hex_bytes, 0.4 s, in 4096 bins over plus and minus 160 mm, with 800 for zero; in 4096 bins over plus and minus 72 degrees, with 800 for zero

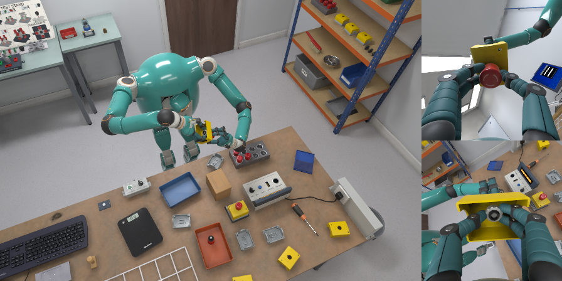R -24 1125 866, 66 71 23, 7 25 -97, 19, tips 0 -16 144, 12 20 145, -12 19 146. L 5 1157 874, -66 -71 -24, -72 69 -8, 23, tips 0 21 144, 12 -19 145, -12 -20 145. Base. Camera 1564, 0 81 59, 100 -1 0

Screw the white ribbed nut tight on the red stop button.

80C8087FD7FE806CC3F818008008008008008008008008007F47F4800805800CE5F008007B37B380084C7CD80084D7CD800800800
